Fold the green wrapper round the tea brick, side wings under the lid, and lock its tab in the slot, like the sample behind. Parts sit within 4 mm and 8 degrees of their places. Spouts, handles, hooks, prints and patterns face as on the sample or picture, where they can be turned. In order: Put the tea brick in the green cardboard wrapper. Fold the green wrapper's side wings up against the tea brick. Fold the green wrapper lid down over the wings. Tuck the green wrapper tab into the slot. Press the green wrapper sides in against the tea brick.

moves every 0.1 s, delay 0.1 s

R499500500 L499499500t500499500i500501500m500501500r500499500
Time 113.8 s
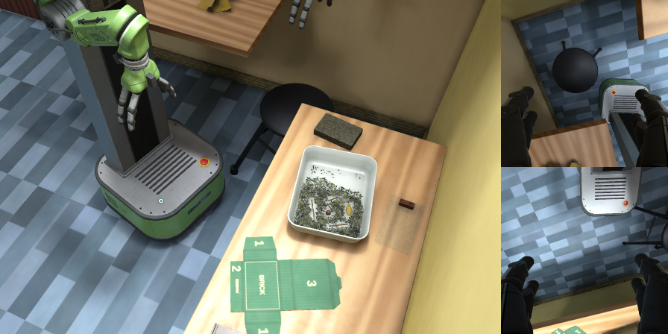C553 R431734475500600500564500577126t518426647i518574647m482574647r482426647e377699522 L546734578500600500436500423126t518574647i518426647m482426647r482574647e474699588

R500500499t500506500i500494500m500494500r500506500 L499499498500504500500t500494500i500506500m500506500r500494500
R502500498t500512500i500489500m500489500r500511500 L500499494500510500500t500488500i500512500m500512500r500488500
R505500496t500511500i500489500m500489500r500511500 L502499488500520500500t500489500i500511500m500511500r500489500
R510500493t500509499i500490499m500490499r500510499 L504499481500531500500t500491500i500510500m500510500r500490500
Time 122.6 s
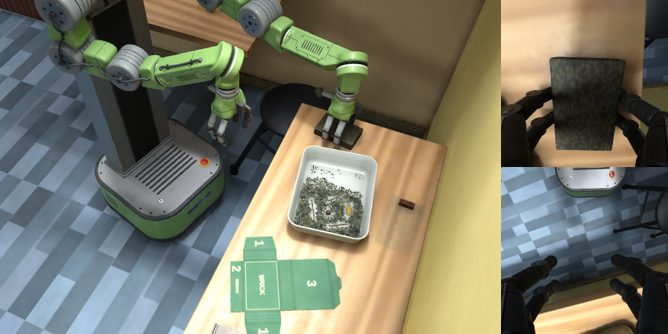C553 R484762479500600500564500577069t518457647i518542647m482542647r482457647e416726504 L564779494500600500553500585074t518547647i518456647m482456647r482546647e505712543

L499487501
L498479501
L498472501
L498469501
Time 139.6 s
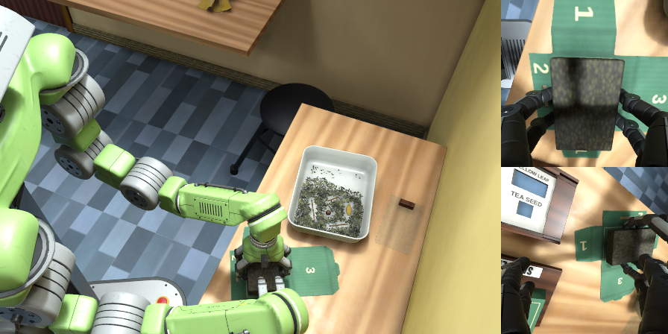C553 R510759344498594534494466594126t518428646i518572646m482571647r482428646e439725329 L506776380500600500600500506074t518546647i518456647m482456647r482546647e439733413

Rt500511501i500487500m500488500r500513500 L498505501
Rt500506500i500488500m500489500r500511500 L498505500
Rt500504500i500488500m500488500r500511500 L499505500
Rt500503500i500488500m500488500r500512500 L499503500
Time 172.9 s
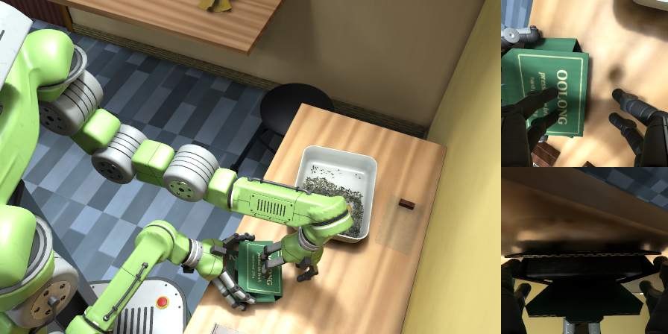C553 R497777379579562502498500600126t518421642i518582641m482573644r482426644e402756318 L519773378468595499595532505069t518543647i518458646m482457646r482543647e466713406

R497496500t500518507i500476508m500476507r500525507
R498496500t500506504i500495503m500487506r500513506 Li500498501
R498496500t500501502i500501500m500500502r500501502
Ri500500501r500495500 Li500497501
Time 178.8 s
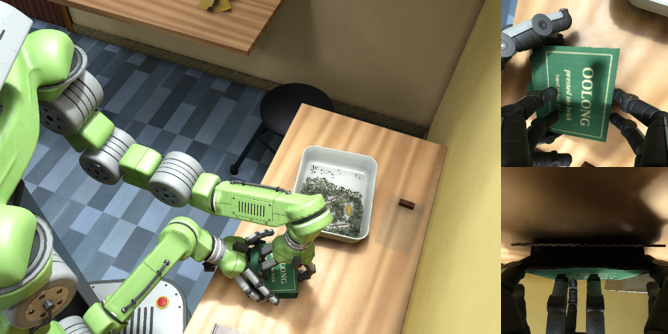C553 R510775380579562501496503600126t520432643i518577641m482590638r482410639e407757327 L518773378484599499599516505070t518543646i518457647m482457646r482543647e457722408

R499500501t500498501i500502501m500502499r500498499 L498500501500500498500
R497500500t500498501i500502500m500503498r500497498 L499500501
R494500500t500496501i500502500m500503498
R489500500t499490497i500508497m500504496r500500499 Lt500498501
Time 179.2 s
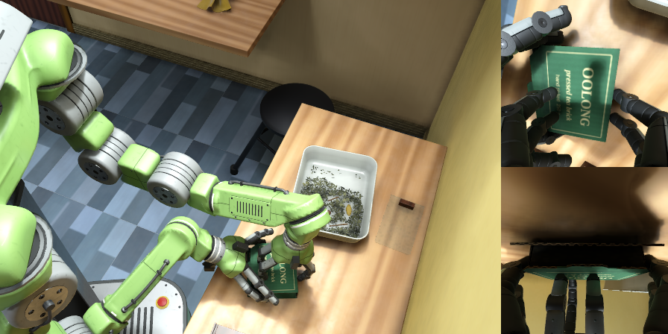C553 R510775380579561501496503600126t520429644i518580642m482592637r482408638e407757327 L518773378485599499599515505070t518543646i518457647m482457646r482543647e457722408

R485499500t499485494i500510495m500506494r500496495
R480497500t499483490i500512492m500510491r500490491
R477495500t499485490i500511492m500508493r500491491 Li500501500
R475494501500500502500i500507495m500505497r500495495
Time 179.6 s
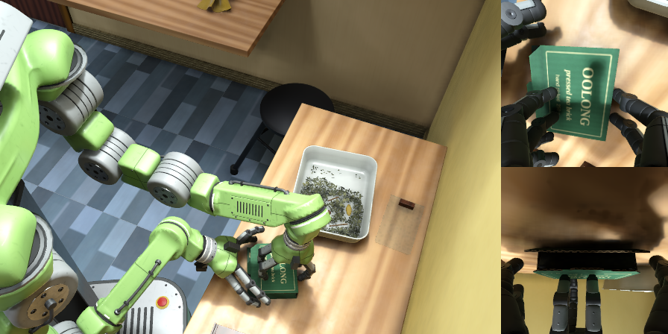C553 R503774379579562501496503600126t519411636i518591636m482599631r482406635e404756322 L518773378485599499599515505070t518543647i518457647m482457646r482543647e457722408

R476494501502502507500t500496497m500503498r500499499
R478494501503502510500i500502499m500499501 Lt501498499
R481493501502501510500m500496503r500501500
R484492500500501508500m500495503r500501500 Lt500498499
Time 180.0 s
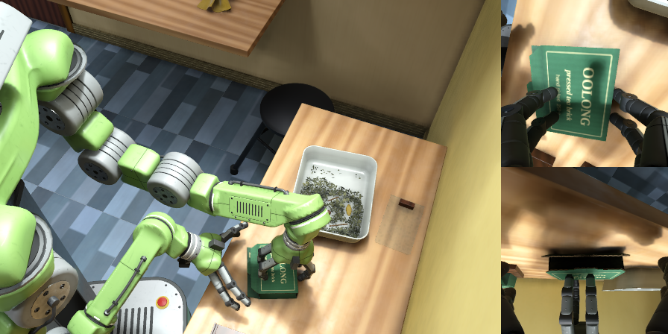C553 R493772379573569502498500600126t518405631i518595633m482601630r482403632e404754321 L518773378485599499599515505070t519543647i518457647m482457646r482543647e457722408

R488492500499501507500m500495502 Li500501500
R492494501499500506500m500497501
R496497501
R498499500500500501500
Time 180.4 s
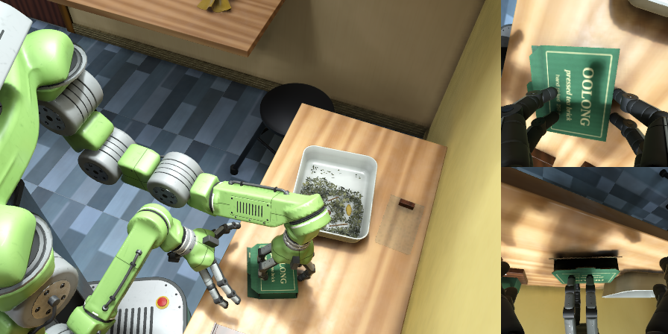C553 R489770380566575501498500600126t518405631i518596632m482594633r482405633e405753322 L518773378485599499599515505070t519543646i518457647m482457646r482543647e457722408

hold
hold
Rt500506505i500496503m500498502r500503503
Rt500534520i500480514m500481513r500519513
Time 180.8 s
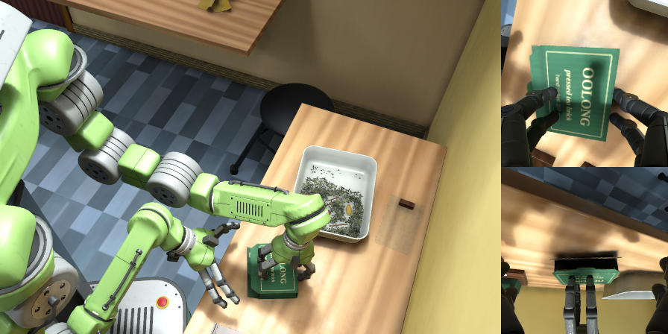C553 R489770379566575501498500600126t518406632i518595633m482594633r482405633e405753322 L518773378485599499599515505070t519543646i518457647m482457646r482543647e457722408

Rt500566525i500445524m500444523r500555523
Rt500591511i500428520m500428520r500571520 Lt500498500
Rt500598482i500437510m500437509r500563510
Rt500571473i500463501m500464501r500537501 Lm500500501
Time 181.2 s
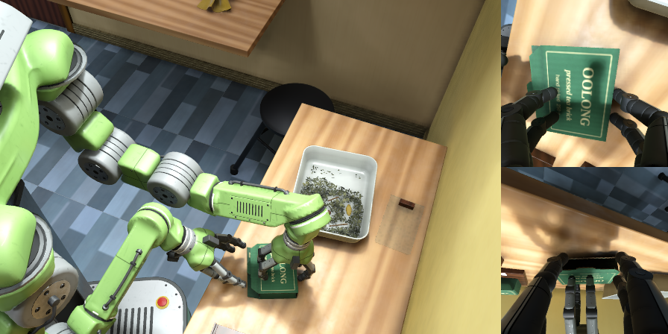C553 R489770379566575501498500600000t518517647i518526658m482522657r482476657e405753322 L518773378485599499599515505070t519543646i518457647m482457646r482543647e457722408

Rt500536479r500517499
Rt499514490i500489499m500494499r500507498
Rt495505495i500474491m500487491r500513491
Rt489492500i500474475m500492475r500508476
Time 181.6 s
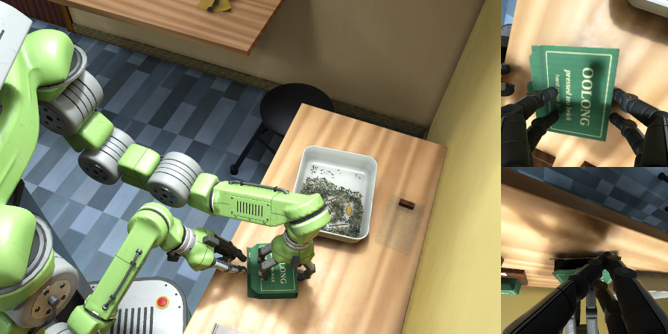C553 R489770379566575501498500600000t517521644i518530657m482509654r482491654e405753322 L518773378485599499599515505069t519543646i518457647m482457647r482543647e457722408

Rt485479503i500481458m500497460r500503460 Lm500501500
Rt488479503i500486457m500504461r500495461
Rt494486501m500504478r500495478
Rt497495499i500503490m500503489
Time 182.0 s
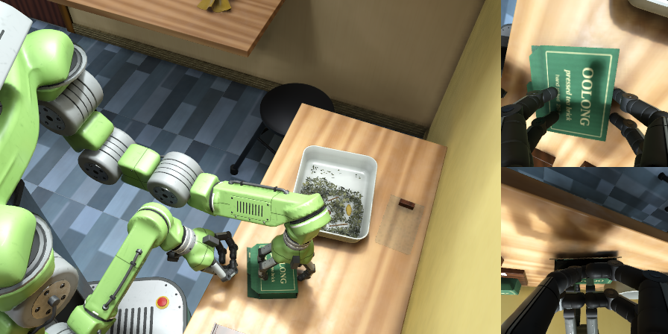C553 R489770379566575501498500600000t502500647i518511612m482509612r482491612e405753322 L518773378485599499599515505069t519543646i518457647m482457647r482543647e457722408

Ri500502497m500503496r500498496 Li500499500
Ri500501498
R501502497500498499500m500501499e495497495 L499500500500500501500t499499501e499502500
R503507491500495497500i500499499 L499499501500501503500m500501500e507496499
R508511486501492496500t500500501 L500497501500502504500e509489498
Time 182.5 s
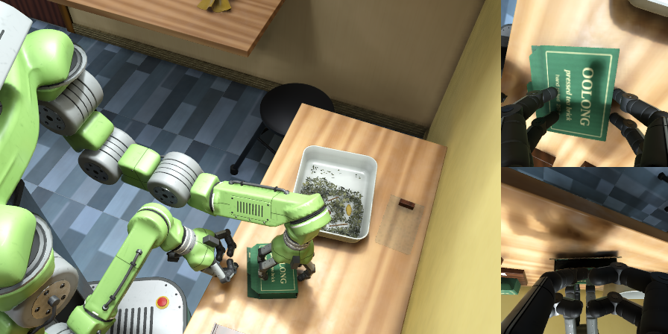C553 R489770379566575502496500600000t500499646i518512609m482511608r482489608e403752320 L518773378484599499599516504070t518543647i518457647m482457647r482543647e458721408

R513513484501491496500t500501501 L500496500500502505500t500499500
R516510486501492495500 L500497500500502504500
R517508491501492494500 L500498501500501502500
R517506496500494495500 Lt500499499
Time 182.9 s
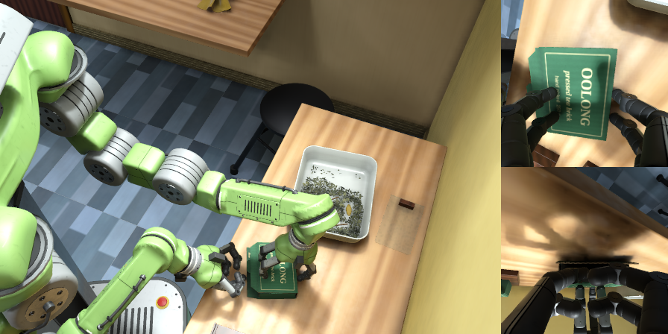C553 R495775373570570512485499599000t500500647i518511609m482511608r482489608e395754318 L518772378477597500597523502070t518543647i518457647m482457647r482543647e461717407

R515505500
R512504501500499499500 Lt501499499
R510502501
R507502500 Lt501500500
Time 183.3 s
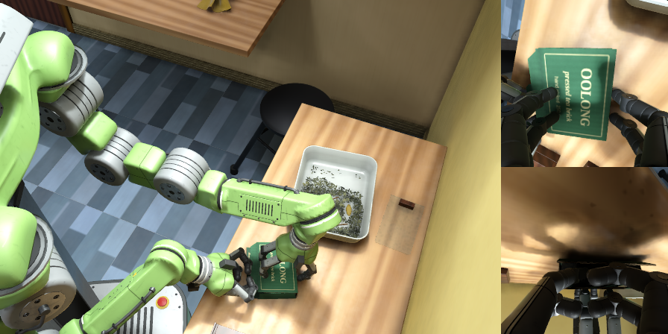C553 R502777372572568515480500598000t500500647i518511609m482511608r482489608e396756320 L518772378477597500597523502070t518542646i518457647m482457647r482543647e461717407

R505501501 Lm500500499
R503500501t499498501
hold
R498499500t499497501 Lt499499500i500501500m500499500r500498500
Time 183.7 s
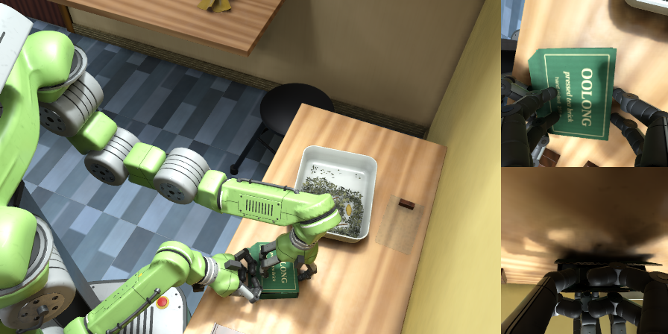C553 R504778372572568515480500598000t501502646i518511609m482511608r482489608e397756321 L518772378477597500597523502071t519543646i518457647m482458646r482544647e461717407

R493498500
R487497500
R482495500 Lr500497500
R479493502t500501500e492493487
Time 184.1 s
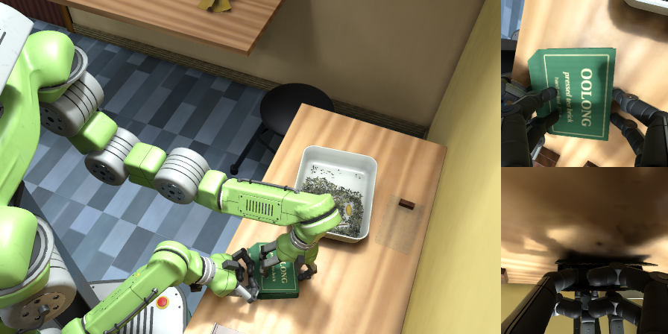C553 R500777372572568515480500598000t500499647i518511609m482511608r482489608e395755319 L518772378477597500597523502070t518543646i518457647m482457646r482544647e461717407

R476492505e494492485
R478492508e499494487
R483492512
R489493511 Lt501500500
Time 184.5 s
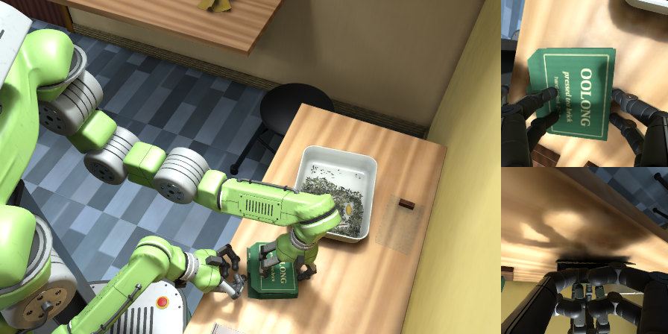C553 R491774374572568515480500598000t500500647i518511609m482511608r482489608e394753313 L518772378477597500597523502070t518543646i518457647m482457646r482543647e461717407

hold
R498499502
hold
Lt499500500
hold
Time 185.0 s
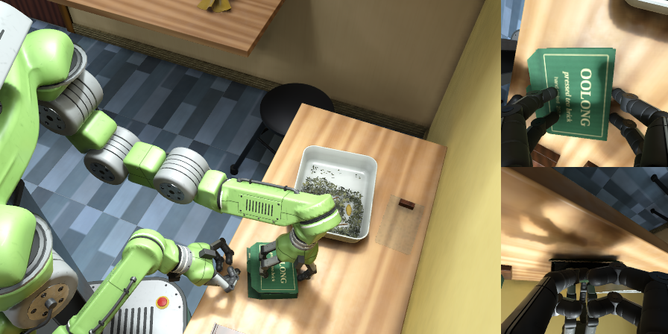C553 R490773377572568515480500598000t500500647i518511609m482511608r482489608e395752313 L518772378477597500597523502070t518543646i518457647m482457646r482543647e461717407

hold
R499499501
hold
L499500501
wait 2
R502496507500500502500 L499500501500500498500
R506494512499500504500 L498501501500500495500
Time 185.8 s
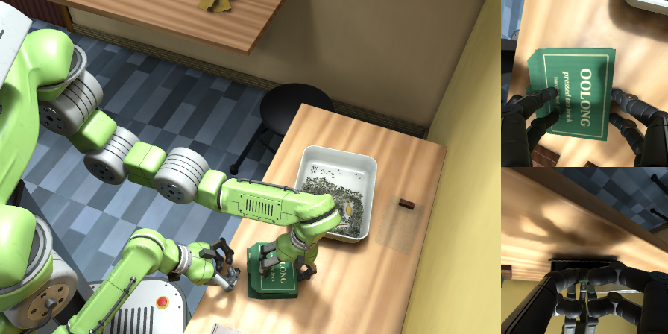C553 R490772377571569515480499598000t500500647i518511609m482511608r482489608e396753314 L518772378478598500598522502070t518543646i518457647m482457646r482543647e461718407

R511496510499499505500 L497502501500500494500r500499499
R513501505499499505500 L497502501500500494500
R511506502499500504500 L498501500
R508511501499500504500
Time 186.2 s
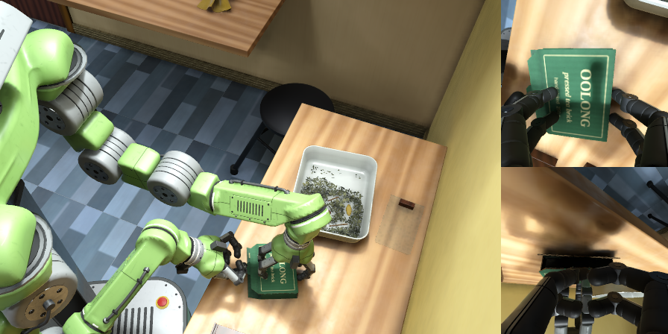C553 R495773380566574514480500598000t500500647i518511609m482511608r482489608e402754321 L518773379486599500599514502069t518543646i518457646m482457646r482543646e456722408

R504513500 Lr500500501
R501514500
R501512500t501498501
R501509501 Lr500499500
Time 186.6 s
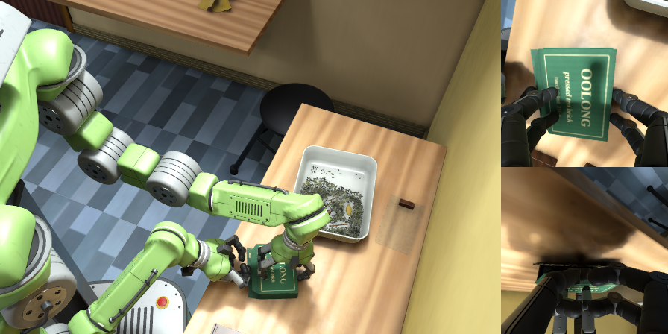C553 R496777380564575514479499598000t500502646i518511609m482511608r482489608e402754322 L518773378485599500599515502069t518543646i518458646m482457646r482543647e457721408

R503505501
R505504500t501496502
R506502500
R507501501499500500500t500495502 Lt501500500r500498500
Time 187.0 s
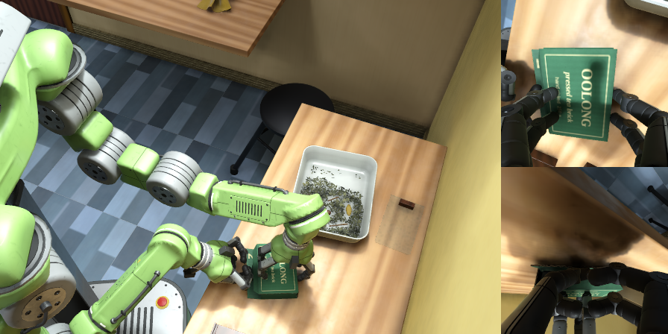C553 R498779380564575514479499598000t501503645i518511609m482511608r482489608e402755323 L518773378485599500599515502069t518543646i518458646m482457646r482544647e457721408

R507499501t500494503 Li500499500
R508498500t499494503
R507498500t499493503 Li500498501
R505497500t498493502 Lt500498500r500496500
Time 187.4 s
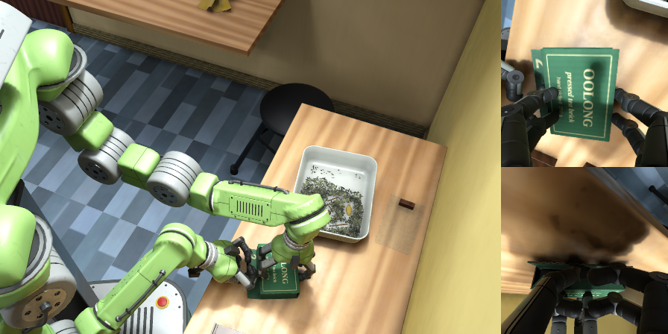C553 R500779380564576514479500598000t502502647i518511609m482511608r482489608e404755325 L518773378485599500599515502070t519545646i518458646m482457646r482545647e457721408

R503497500t498493502 Lt500497500i500497501
R500498500t497494502 Lr500495500
R495497500 L499500500500500503500
R489496500t497496501 L500498500500499507500t499497500r500495500
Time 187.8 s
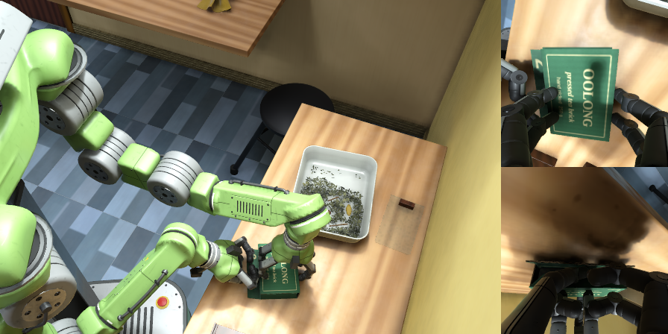C553 R500778380564576513479500598000t500498648i518511609m482511608r482489608e404755325 L518773378484599500599516502071t519544647i518457647m482457646r482544647e458721407

R486496500t498496501 L500497500499499508500r500495500
R484495499 L500497500499499508500t500497500i500501499r500495500
R485495501t500499500 L500496500499499508500
R488495503t500501499 L501495500500499508500t500499500
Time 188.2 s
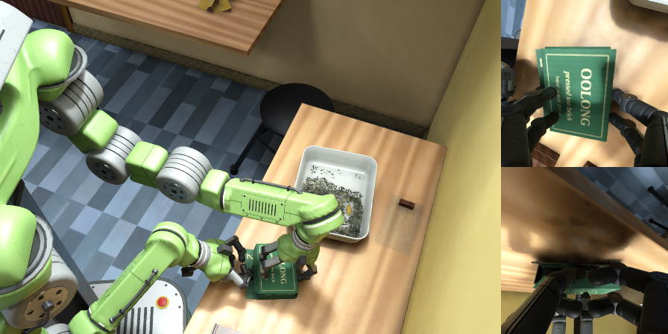C553 R494777380564575513480500598001t499495649i518511609m482511608r482489608e401754321 L519772378472596499596528503069t518542647i518457647m482457646r482541647e464715406

R493497503t500502499 L500496501500500505500t500501500
Rt501501500 L500498501r500501500
Rt501501500
R499499500 Lt500501500r500502500
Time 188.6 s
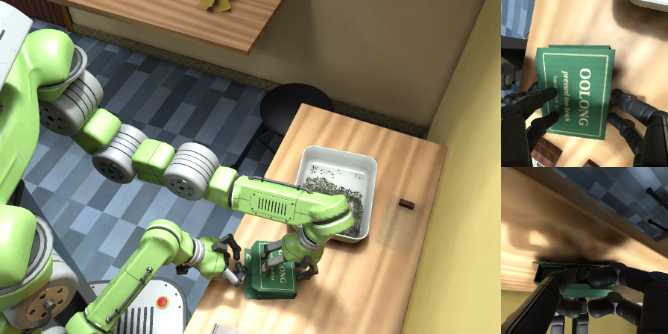C553 R493776381564575513479500598000t499497648i518511609m482511608r482489608e401754321 L519771378467594499594533503070t518542647i518457646m482457646r482541647e467712406

Rt501501499
R501497500t501503499
R502495501 Lr500501500
R503496501 Li500501501
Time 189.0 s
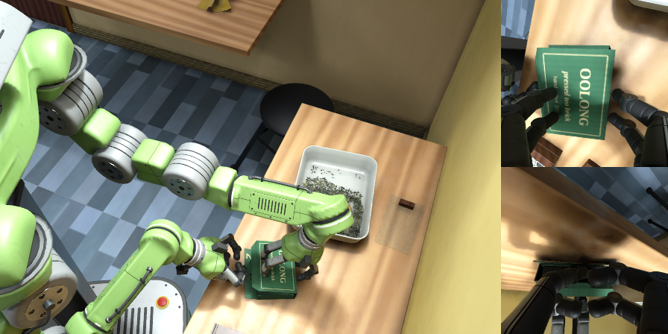C553 R493775381564575514479500598000t500500647i518511609m482511608r482489608e402754321 L519771378467595499595533503070t518543647i518457646m482457646r482542647e467712406

R504498500 L499499501500501500500
R504499500500501500500
R504499501
R504499501
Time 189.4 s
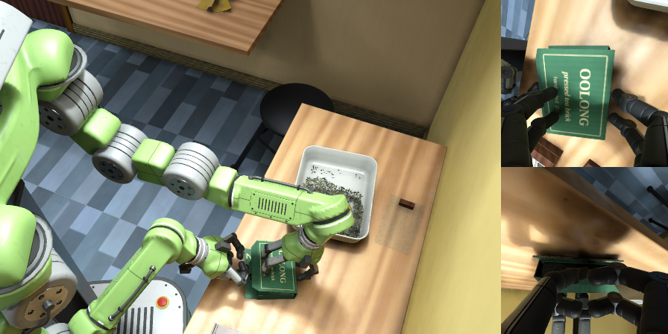C553 R495775381564575513480500598000t501500647i518511609m482511608r482489608e403754323 L519771378467594499594533502070t518543647i518457647m482457646r482542647e467712406

R504498501
R504498501
R504499500t499499500 Li500499500
R505499500
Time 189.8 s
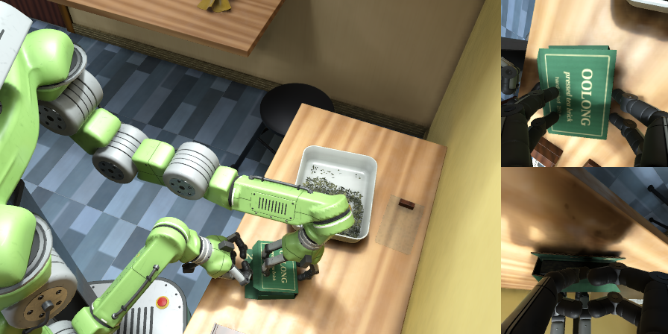C553 R497774381564576513480500598000t501501647i518511609m482511608r482489608e404754324 L519771378467594499594533502068t518543647i518459647m482457646r482543647e467711406

R506499501 Li500498500
R506498501t498498500 Li500497500
R506498501 Li500496500
R506497501 Li500495500
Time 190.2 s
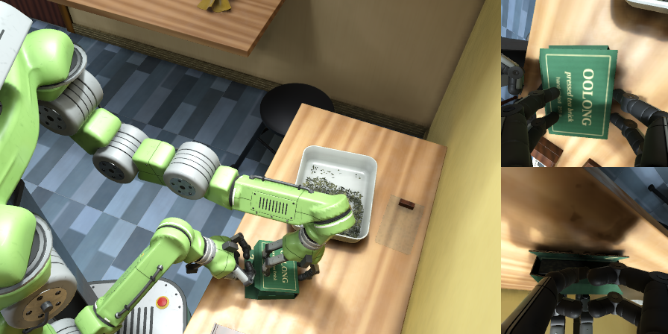C553 R499775381564576513480500598000t501501647i518511609m482511608r482489608e405755325 L519771378467594500594533502068t518544647i518460646m482457646r482544647e467711406

R506495501t497498500 Lt500498500r500498500
R506493501t497499500 Li500494501m500500501
R505492501t497501498 Li500494501
R502493500t498503498 Lt500499500i500494501r500499500
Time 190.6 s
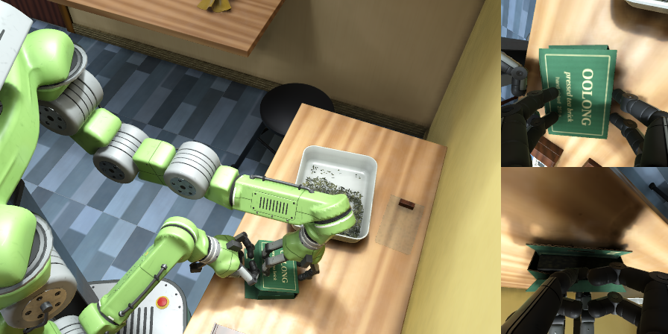C553 R501774381564576513480500598000t500501647i518511609m482511608r482489608e406755327 L519771378467594499594533502069t518543647i518458646m482457646r482544647e467711406

R500492501t498498500
R500492501t498501499
Rt498494501
R501495501t498494501 Lr500498500
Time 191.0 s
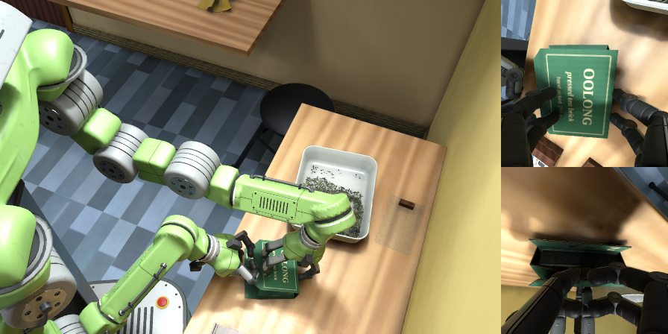C553 R501772381564576513480500598000t500504645i518511609m482511608r482489608e407754327 L519770378467594499594533502073t518544647i518455647m482458646r482544647e468711406

R500497501t498494501 L497503500i500498500
R499500500t498493501 Li500499500
R497504500t498492501 Li500501500
R493507500t499491502 Lt500496500i500505500m500505500r500494500
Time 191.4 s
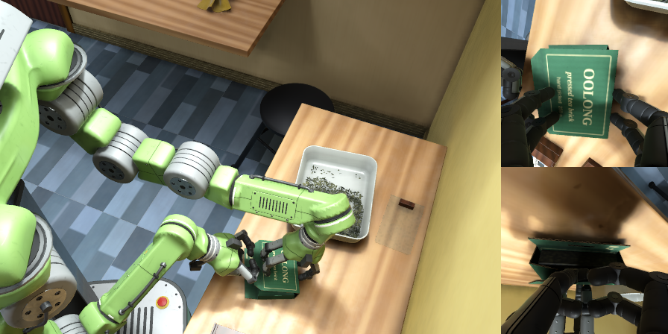C553 R501772381564575513480500598000t499499645i518511609m482511608r482489608e406754327 L519771378467594499594533502074t518544647i518454647m482457647r482544647e467711406

R490507499t499492502 Lt500493499i500510499m500510499r500490499
R487504498t499493502 Lm500511499
R486499496t499493501 Lt500493499i500509499m500510499r500490499
R489492493t499494501 Lt500503501i500498501m500495501r500503501
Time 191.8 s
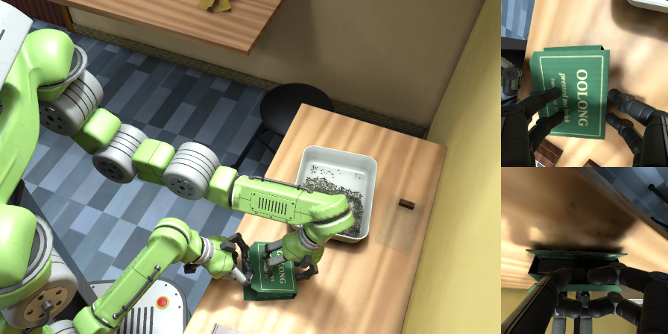C553 R496774380564575513480500598005t499490648i518511609m482511608r482489608e403754323 L519771378467594499594533502055t518536646i518464646m482467646r482536646e467712406

R493487490t500500501 Lt500507501i500493501m500489501r500507501
R499485487t500504500 Lm500486501r500509501
R504484485t500505499 Li500496500m500488501r500504500
R509487486t500503499 Lm500490501
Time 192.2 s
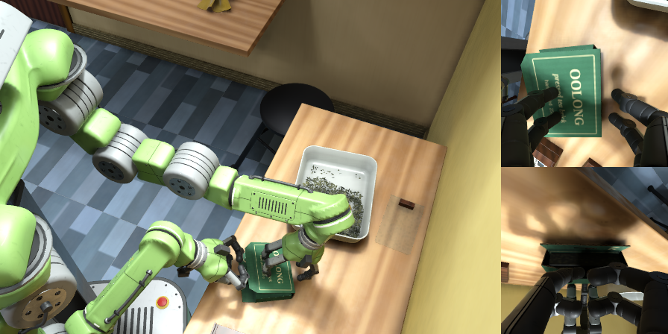C553 R495769375564576513480500598000t501496647i518511609m482511608r482489608e401753322 L519771378467594499594533502069t518543647i518457647m482459646r482544647e467711406

R511491488t499501499 Lm500491501
R509495493 Lr500499500
Rt499498500
Rt498496501 Lm500495500
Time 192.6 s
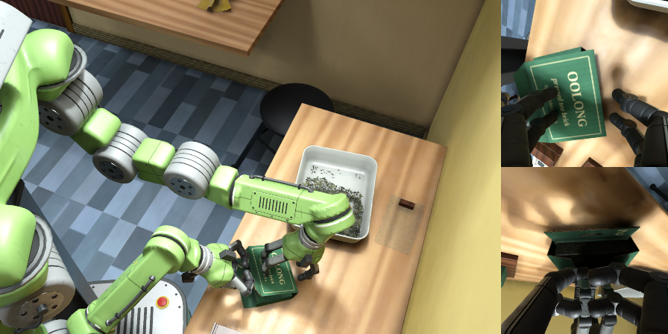C553 R498767372564576513480500598000t502501645i518511609m482511608r482489608e401753324 L519771378467594499594533502070t518543647i518457647m482455647r482543647e467711406

Rt498496501 Lm500496500
hold
R500502501t498496501
R499505501 Lm500497501
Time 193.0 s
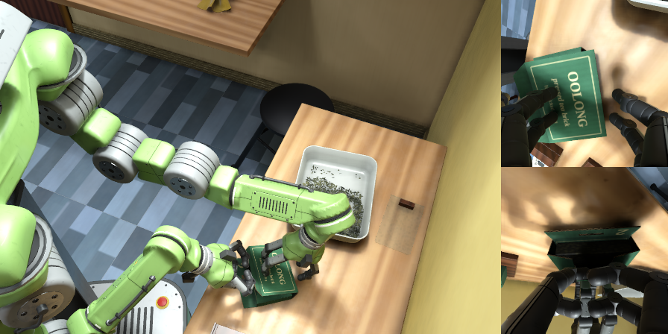C553 R498767372564576513480500598000t501500645i518511609m482511608r482489608e401753324 L519771378467594499594533502070t518543647i518457647m482455646r482543647e467711406

R498509501t498496501
R496511500
R494512500t498496501 Lm500499500
R491511501t499495501 Lm500501500
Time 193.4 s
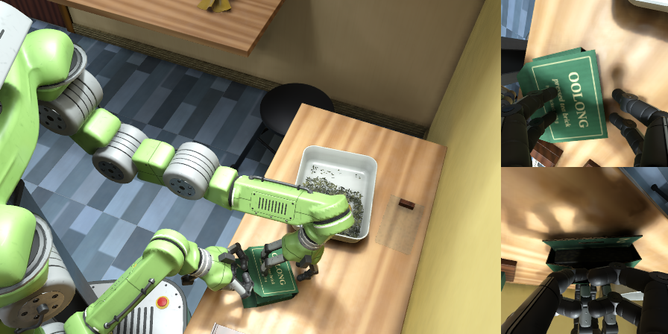C553 R497772371564575513480500598000t500498646i518511609m482511608r482489608e399753322 L519771378467594499594533502070t518543647i518457647m482453647r482543647e467712406

R487509501t500498502 Lm500502500
R483507500t500502501 Lm500503500
R482504499t501504500
R482502499 Lm500504500
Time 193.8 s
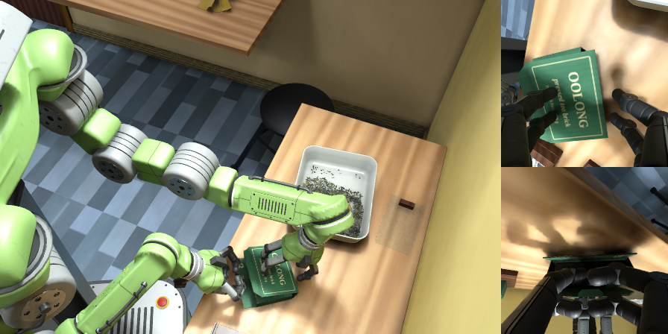C553 R491775371564575513480500598000t500498647i518511609m482511608r482489608e394753317 L519771378467594499594533502070t518543647i518457647m482454647r482543647e467712406

R488500500t500502500
Rt500501500 Lm500504500
hold
hold
R501497503501499498500 L499500501500500502500
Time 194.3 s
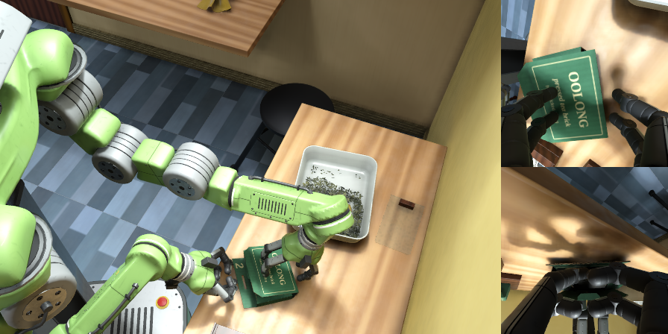C553 R488775371564575513480500598000t500500647i518511609m482511608r482489608e393752315 L519771378467594499594533502070t518543647i518457647m482457647r482543647e467712406

R502495506501498496500 L500500500500500504500
R503493508501497495500 L501500500500500504500
R503493507501497496500 L501500501500500504500m500502499
R501496504501498497500
